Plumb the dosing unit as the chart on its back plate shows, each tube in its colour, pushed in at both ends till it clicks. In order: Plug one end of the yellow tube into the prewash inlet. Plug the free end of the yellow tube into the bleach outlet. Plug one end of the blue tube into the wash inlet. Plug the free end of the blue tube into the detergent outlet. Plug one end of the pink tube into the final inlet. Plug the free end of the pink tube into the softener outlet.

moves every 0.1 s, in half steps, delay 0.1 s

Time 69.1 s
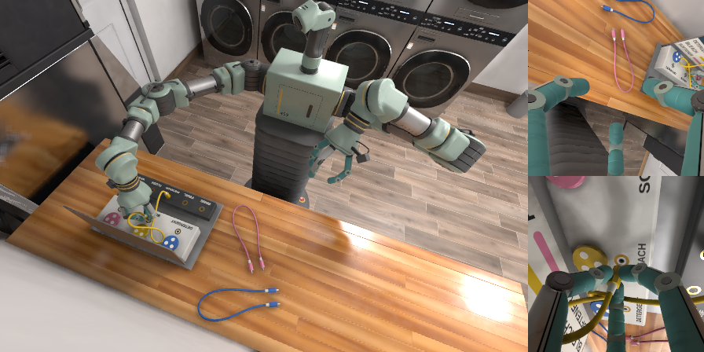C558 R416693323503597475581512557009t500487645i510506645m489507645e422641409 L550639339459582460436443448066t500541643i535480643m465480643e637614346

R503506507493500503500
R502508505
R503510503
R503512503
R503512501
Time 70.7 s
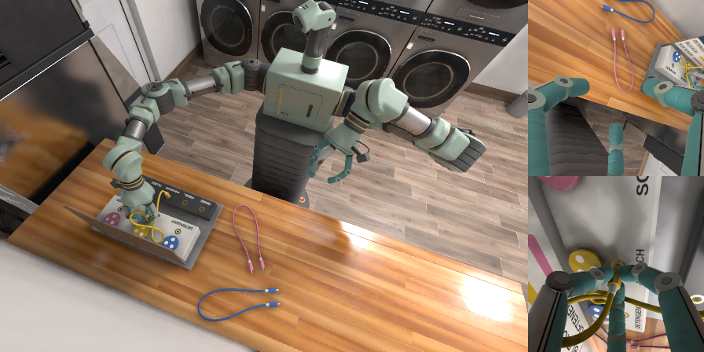C558 R416696324502595470581516556008t500489644i510506645m490508645e420644412 L550639340459582460436443448066t500541643i535480643m465480643e637614346

R503532501
R503536501 L500498500
R502540499
hold
R502538499
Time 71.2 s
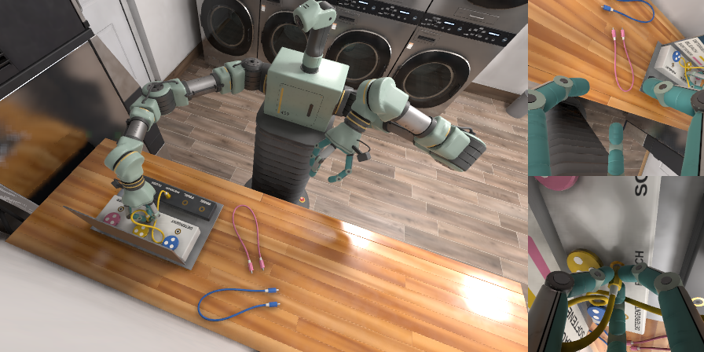C558 R416696324502595469581517556008t500489644i510506644m490508645e420645412 L550639340459582460436443448066t500541643i535480643m465480643e637615346

hold
hold
R502542499
R502546499
hold
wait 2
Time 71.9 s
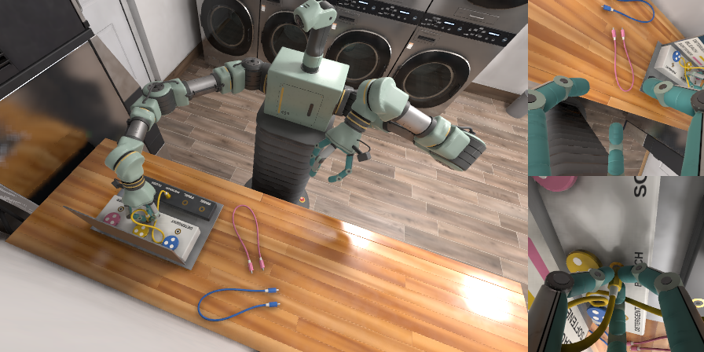C558 R416697324501595469581517556008t500489643i509506644m490508644e420645412 L551639340459582460436443448066t500541643i535480643m465480643e637615346

Ri461478458
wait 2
R502540495
R501536493
hold
R500536491
R500538491
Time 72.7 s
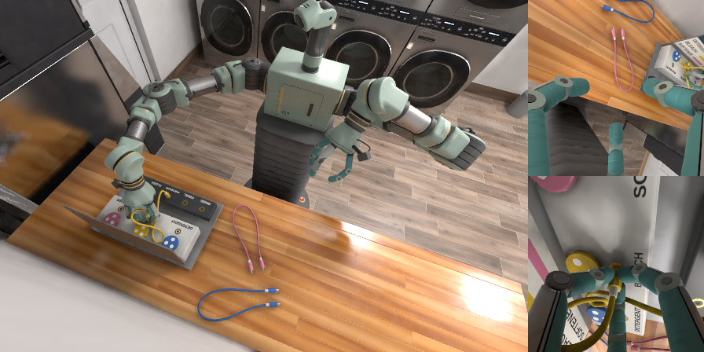C558 R416697324502595470581516556008t500489643i509506644m490509645e421645411 L550639340459582460436443448066t500541643i535480643m465480643e637615346

R500542491
hold
hold
hold
R500534491506500499500
R500526491510500498500
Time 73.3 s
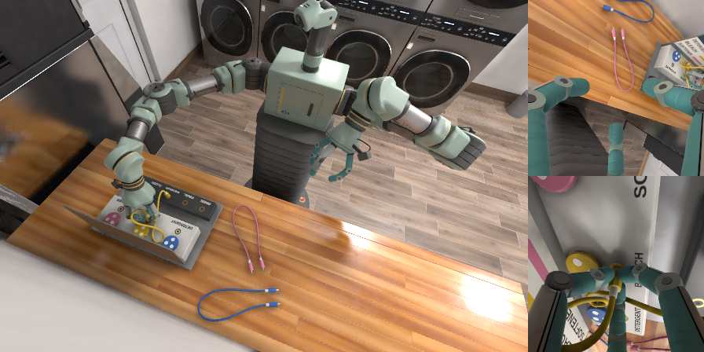C558 R416697324502595470581516556008t500489643i509506644m490509645e421645411 L551638341459582460436443449066t500541643i535480643m465480643e637615346

R501522493515500495500
R501518493516500493500
R502516495516500493500
R503514497513500494500
hold
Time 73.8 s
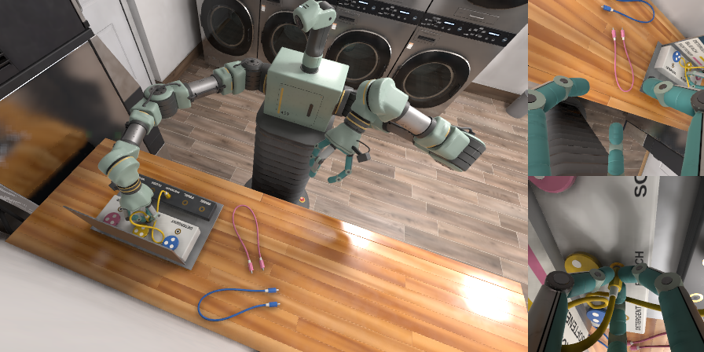C558 R415697324505598479582508556008t500489643i510506644m490509645e425643405 L550639340459582460436443448066t500541643i535480643m465480643e637615346

hold
hold
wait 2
R504522500
R503528501
R503534501
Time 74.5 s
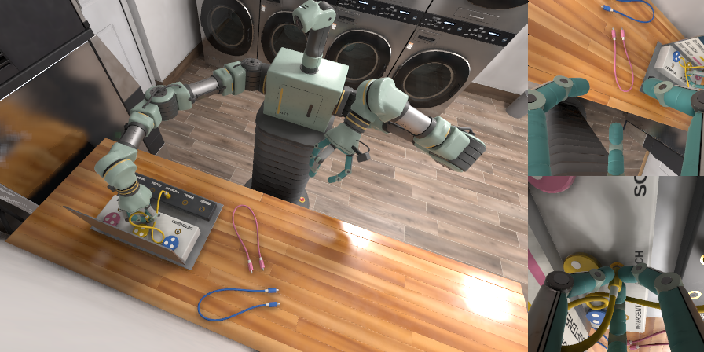C558 R415697324506598480582506556008t500489643i509506644m490509645e425642404 L550639340459582460436443448066t500541643i535480643m465480643e637614346

R503538501
R503542501
R502544499
hold
R503538501
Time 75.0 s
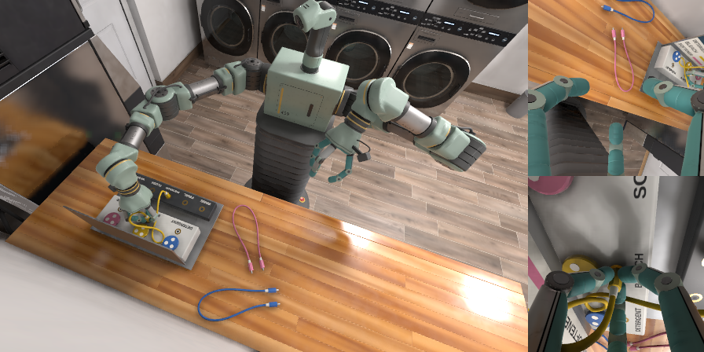C558 R415698324506598479582507556007t500489643i509506644m490509644e425643405 L550639340459582460436443448066t500541643i535480643m465480643e637615346

hold
hold
R503522501
R504510500
R504498500
R504490500
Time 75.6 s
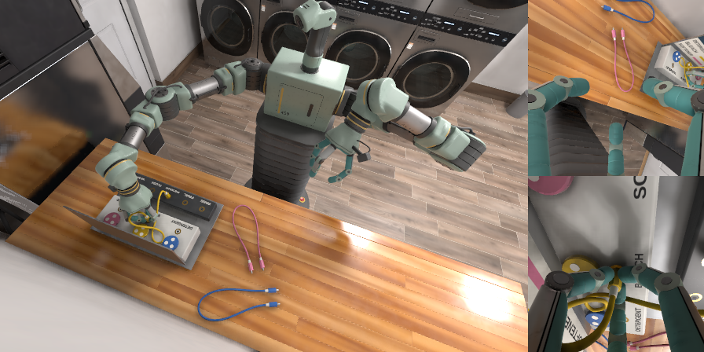C558 R415698324506598480582506556008t500489643i509506644m491509644e425643404 L550639340459582460436443448066t500541643i535480643m465480643e637615346

hold
R505490502
hold
hold
hold
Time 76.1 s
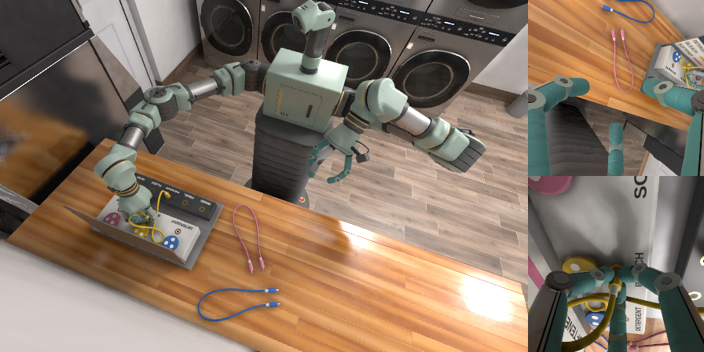C558 R415697324506598481582506557008t500489643i509506644m491509645e425642405 L550639339459582460436443448066t500541643i535480643m465480643e637614346

R504496505500500500500
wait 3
Rt500531477i463478461m537475460
Rt500519488i475485479m525482478
R503496503t500500499i497498497m503495496
R503496503t500490503i509505502m491502502
Rt500489503i510507502m489503502
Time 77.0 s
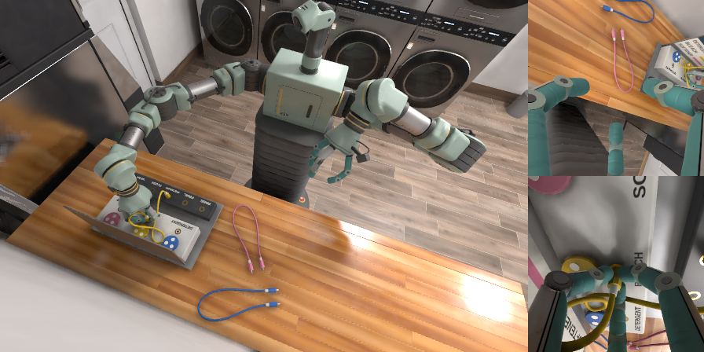C558 R415697324506598481582505557009t500487644i510505644m490509645e425642405 L550639340459582460436443448066t500541643i535480643m465480643e637614346

Rt500490503i510507503m489503503
Rt500495501i505503501m491503502
Rt500496501i501500500m493502501
R500496504t500496501m494502501
R497488517
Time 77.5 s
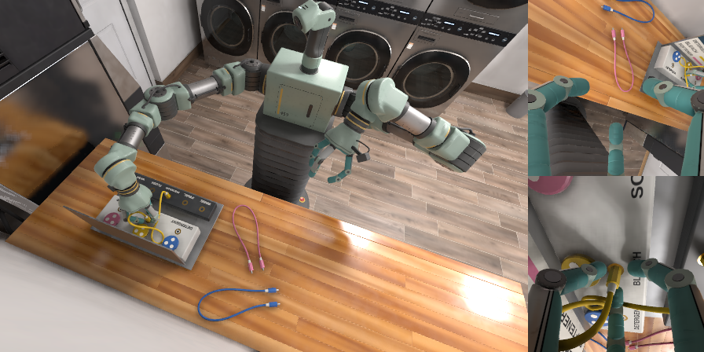C558 R415697324506598481582505557029t500479646i520511646m480512646e425642405 L550639340459582460436443448066t500541643i535480643m465480643e637614346

R490476531i499500500m497501501
R478468549t500500501
R465462559t500502500m500500501
R456462563
R452462560m502500500
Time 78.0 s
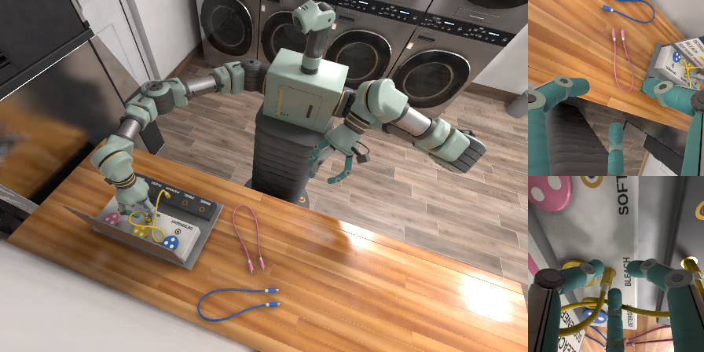C558 R411692331506598481582506557032t500477647i519511646m477512648e420639413 L550639339459582460436443448066t500541643i535480643m465480643e637614346

R454466553m504499499
R460470544
R474480529
hold
R499494507
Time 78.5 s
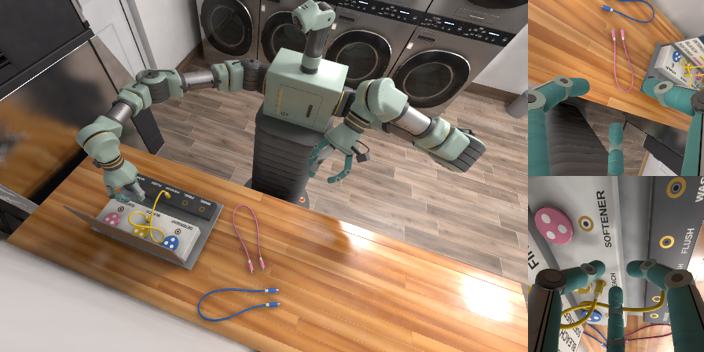C558 R403687340506598481582505557029t500478647i519511646m480511647e417637420 L550639340459582460436443448066t500541643i535480643m465480643e637614346

hold
hold
R510482537 L526504489511484504500t500496496i495503492m506503492
R516466576 L554510474521464508500t500490491i490506489m510506489
R522450613 L591520453534438513500t500488490i490506491m510505491
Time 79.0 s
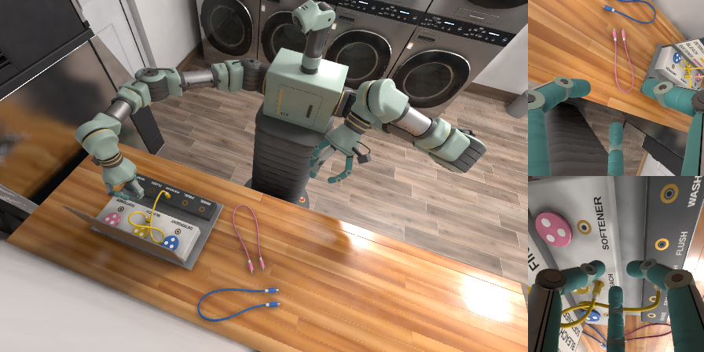C558 R403685344506598482582505557029t500478647i519511646m480511647e415636425 L553640338461583461441445441054t500536639i530483637m470483637e639616346

R530442633 L616526442542420516500t500491493i491505495m509505495
R542438639495498498500 L634530432547406517500i493504499m507504499
R557438634489494494500 L640532427547400517500t500498499
R579442618479490487500 L641534424544396516500t500498500i497502500m503502500
R601448600468486481500 L641534422541394514500t500495500
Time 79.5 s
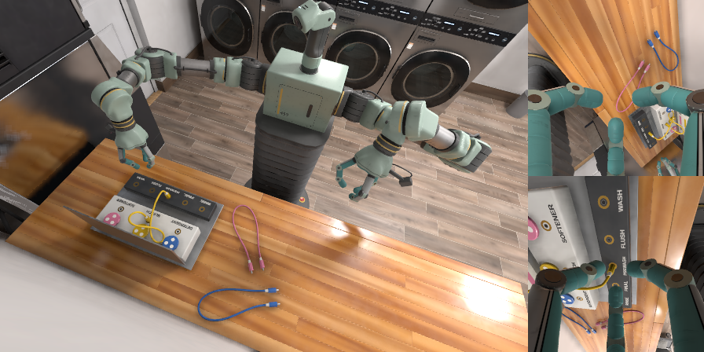C558 R410675368507597477581507558029t500478647i519511646m480511647e409635447 L575645326472590467489462408034t500527633i520488633m480488633e652623352

R622456577456482476500 L641534422538394512500t500499499i496502498m504502498
R634462556448480472500 L641534424535392511500t500497500i499500500m501500500
R635468539447480473500 L642534426532392508500t500498499i497502498m503502498
R625472526449482474500 L642534426528390505500t500495498i494503497m506504497
R607478518457486477500 L641534424525388502500t500499500i501499500m499499500
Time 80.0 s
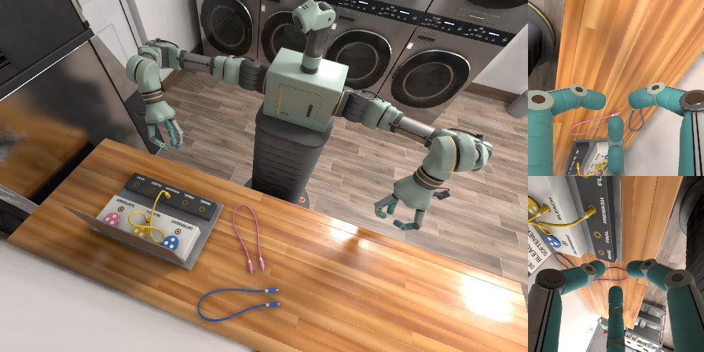C558 R437666381527581449575516564029t500478647i519511646m480511647e409643476 L607653309487596477565490425024t500522632i516491631m484491631e664630359

R584482513464490483500 L638534426522390499500m497498502
R556488508477494488500 L627532431516396497500i504498502
R530492504488496492500 L613528439512408497500
L594522450507424497500
L574516461505438496500e488488492
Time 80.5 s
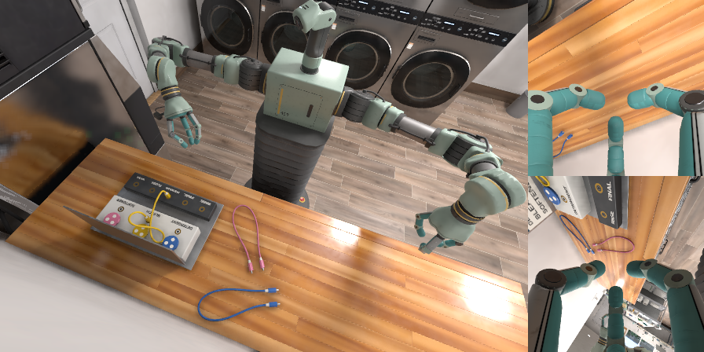C558 R449664382536570438574520565029t500478647i519511646m480511647e410645483 L632660295501599485599497484028t500522632i518489632m481489633e664631359

L549510476503460497500
hold
hold
hold
L501496502
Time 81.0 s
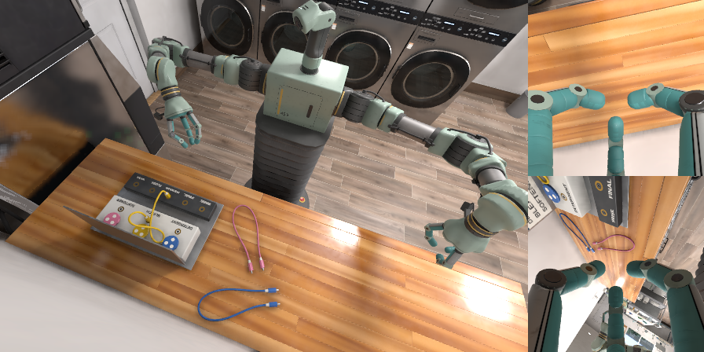C558 R449664382536570438574520565029t500478647i519511646m480511647e410645483 L638662292505599487600496501028t500522632i519489632m481489633e663629359

hold
hold
R499498503
R497500503
hold
R499500503
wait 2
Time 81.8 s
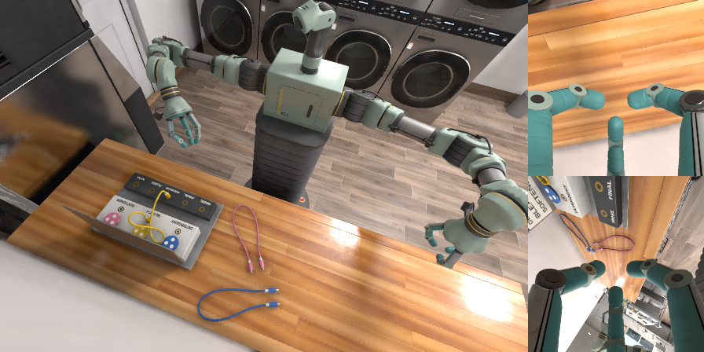C558 R448664382536570438574520565029t500478647i519511646m480511647e410645483 L638662292505599487600495501028t500522632i519489632m481489633e663629359

B501499497
B502497489
B505493477
B508490464
L493494503499500498500 B510486452
L490496502 B512483442
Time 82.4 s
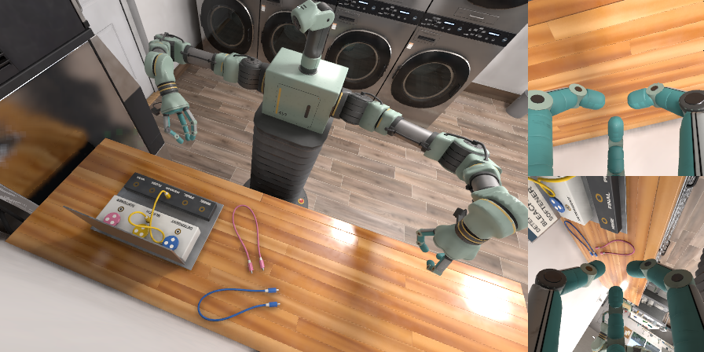C558 R442664387532570436577520560029t500478647i519511646m480511647e409645491 L626662286503599487600496495028t500522632i519489632m481489633e654629351

B513480434
R498498505498500501500 B514479427
B515478423
B516477421
B516477421
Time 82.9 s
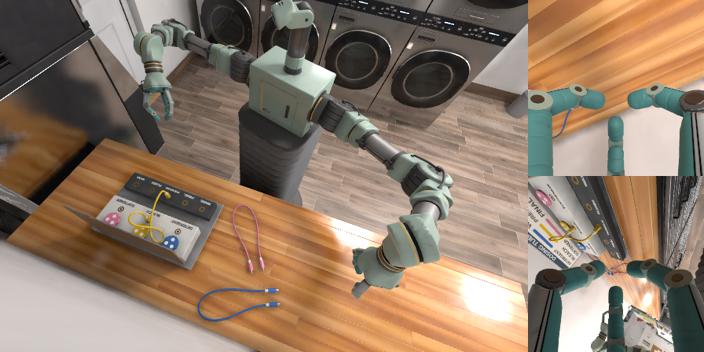C558 R415664417514569429591520537029t500478647i519511646m480511647e413645530 L564662270500599486595495468028t500522632i519489632m481489633e605629323

B515477422
B514478427
B513480433
B512483442
L507496501 B510486451
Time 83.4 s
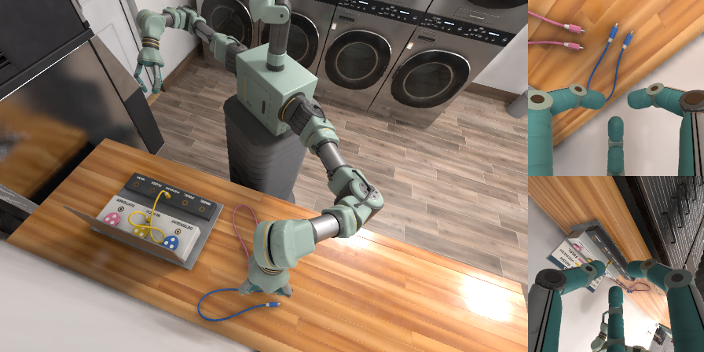C558 R397664453494569428597520512029t500478647i519511646m480511647e425645560 L502662271497599486583495444028t500522632i519489632m481489633e558629311

B508490462
B505493474
B503497488
hold
hold
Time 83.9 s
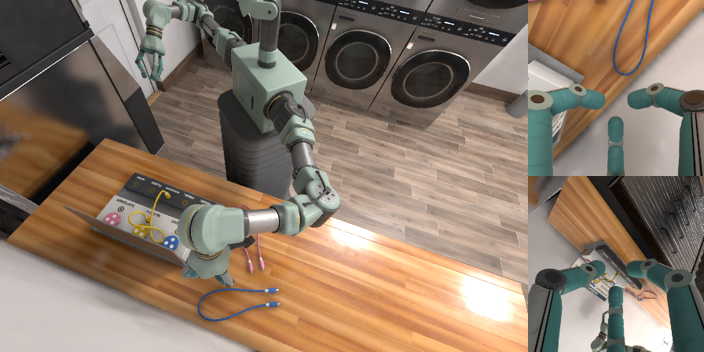C558 R393664468487569429598520502029t500478647i519511646m480511647e431645569 L480661276496599487577495436028t500522632i519489632m481489633e543629310

hold
hold
hold
L493518499502502499500
L490542491504504498500
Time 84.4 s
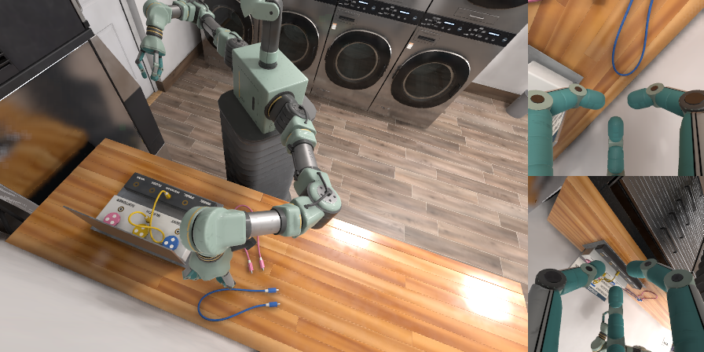C558 R394664467487569429598520502029t500478647i519511646m480511647e430645569 L480662275495599487577495436028t500522632i519489632m481489633e543630310

L482574484507506497500
L477598477511508495500
L473614475511510495500
L471618474511512495500
L472610477511512495500
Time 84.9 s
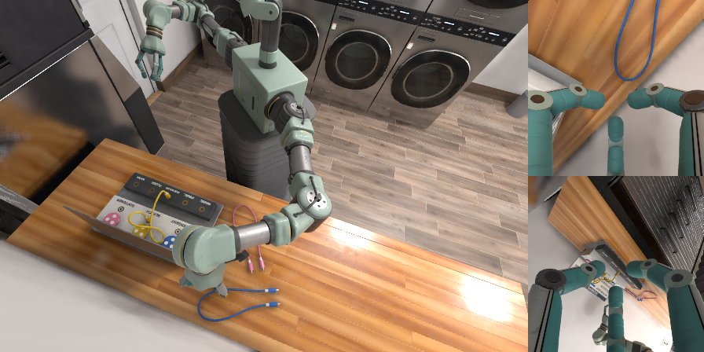C558 R394664467487569429598520502029t500478647i519511646m480511647e430645569 L476679272498600493573497432028t500522632i519489632m481489633e536637309

L476596480509510496500
L480580485508508499500
L486564489506506499500
L490540493
hold
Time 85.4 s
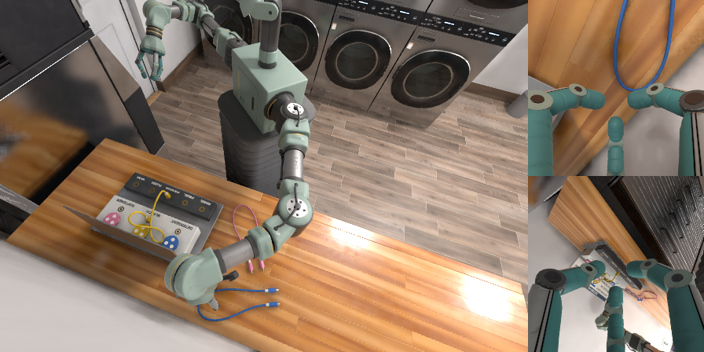C558 R393664467487569429598520502029t500478647i519511646m480511647e431645569 L471697268500600500569500427028t500522632i519489632m481489633e529644308

L500504500500500500500
hold
hold
L500512500
L499528498
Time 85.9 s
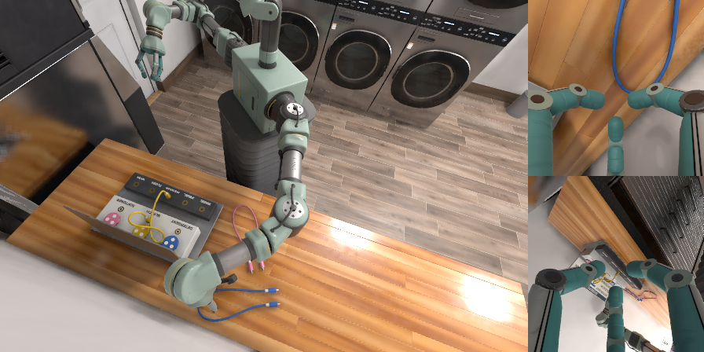C558 R394664467487569429598520502029t500478647i519511646m480511647e431645569 L471699268500600500569500427028t500522632i519489632m481489633e528645308

L498552495
L499568492
L499572494
L500568496
L502556499
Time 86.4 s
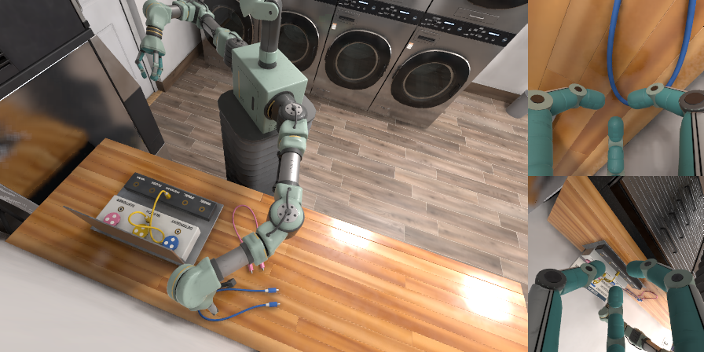C558 R393664467487569429598520502029t500478647i519511646m480511647e430645569 L470710266500600500569500427028t500522632i519489632m481489633e526650308

L503544501
L503528501
hold
hold
hold
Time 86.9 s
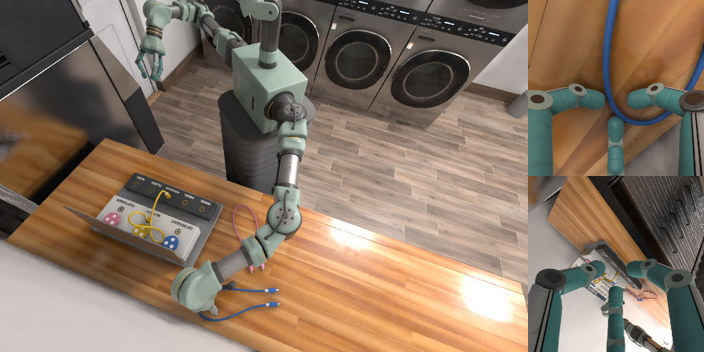C558 R394664467487569429598520502029t500478647i519511646m480511647e430645569 L470717266500600500569500427028t500522632i519489632m481489632e526654309

hold
Lt500495500i497502500m503502500
Li496502500m504503500
Lt500495500
Lt500496500i496502500m504502500
Li496502501m504502501
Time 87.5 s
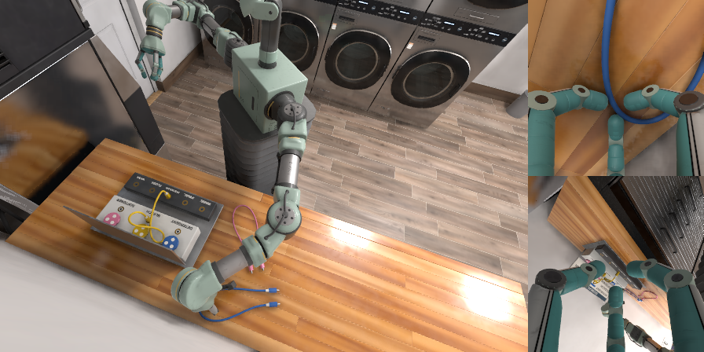C558 R393664467487569429598520502029t500478647i519511646m480511647e430645569 L470718266500600500569500427019t500517632i515491632m485491632e526654309

Lt500497501
Lt500497500i496502500m504502500
Lt500496500i496503500m504503500
Lt500496500i496503500m504503500
Lt500496500i496502500m504502500
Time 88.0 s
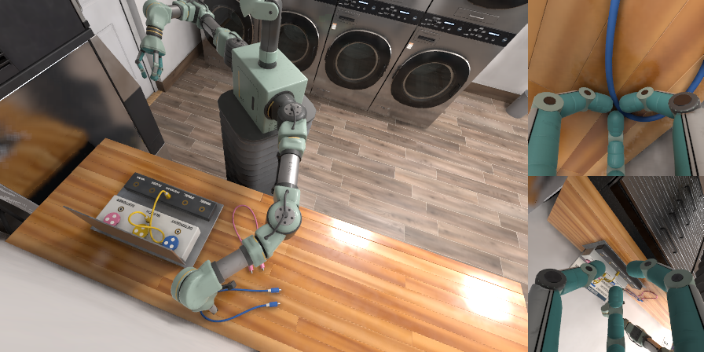C558 R394664467487569429598520502029t500478647i519511646m480511647e430645569 L470717266500600500569500427008t500512632i510494632m490494632e526654309

Lt500495500i495502500m505503500
Lt500495499i495503499m503502499
Lt500498498i497502498m504502498
Lt500494496i492505494m508505494
Lt500491493i488507490m512507490
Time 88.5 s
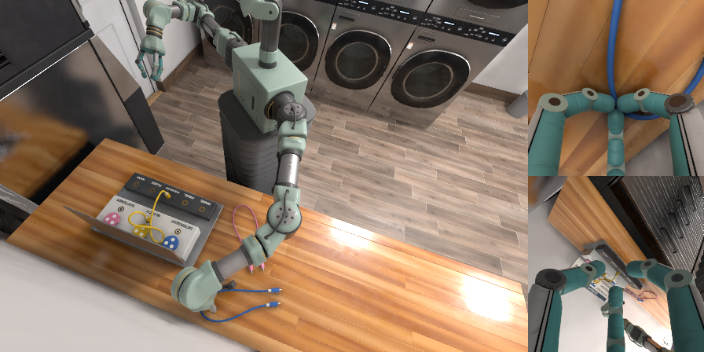C558 R394664467487569429598520502029t500478647i519511646m480511647e430645569 L470717266500600500569500427006t500511634i509495634m490494634e526654309

Lt500490493i487507490m513508490
L505502502
L510496509500502500500
L516492517500504500500
L526490528502508499500
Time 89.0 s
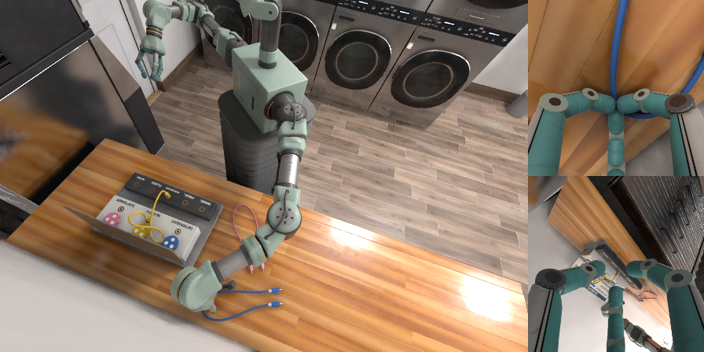C558 R393664467487569429598520502029t500478647i519511646m480511647e430645569 L470717266500600500568500427005t500510633i508495633m490495633e528654308

L531488536500512500500
L535490544500514500500
L536492547500514500500
L534494546502512499500
L529496540502512499500
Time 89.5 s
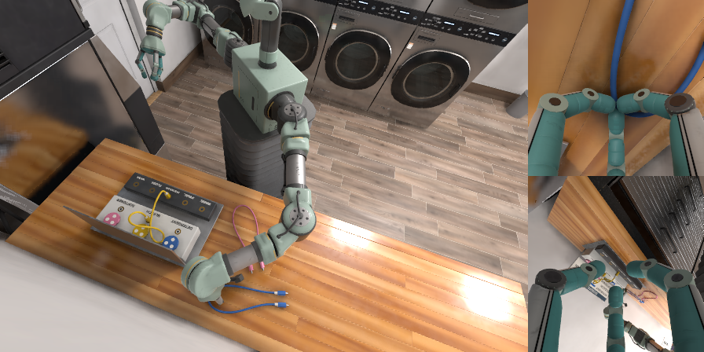C558 R394664467487569429598520502029t500478647i519511646m480511647e431645569 L476716274500600500562500422004t500510633i508495633m490495633e539653308

L523500532
L517504523500506500500
L512504512500504500500
hold
L503498503
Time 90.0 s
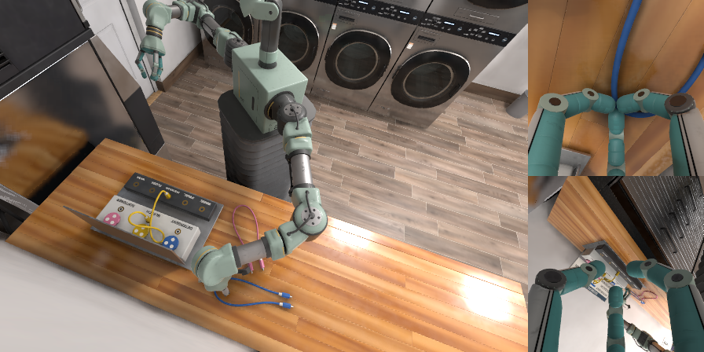C558 R394664467487569429598520502029t500478647i519511646m480511647e430645569 L480716279500600500558500418004t500510633i508495633m490495633e543653308

hold
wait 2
Lt500492494i490506491m511506491
Lt500500497i498501496m503501496
Lt500509499i507496499m494496499
Lt500512500i511494500m491494500
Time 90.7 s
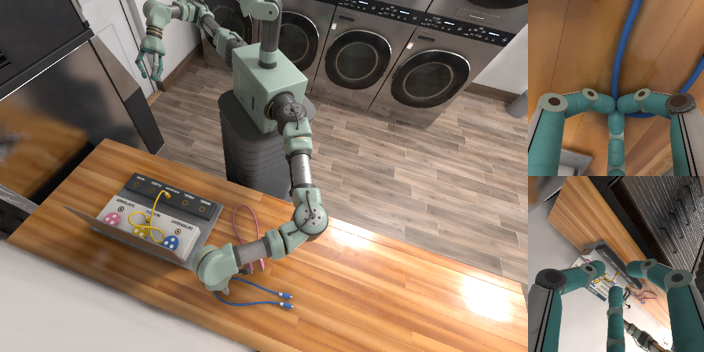C558 R394664467487569429598520502029t500478647i519511646m480511647e430645569 L480717279500600500558500418007t500512632i509495631m490494632e543653308

Lt500511500i512493501m490494500
Lt500505501i507496501m494496501
Lt500501500i502499500
hold
L500498500500492500500
L498498496500480500500
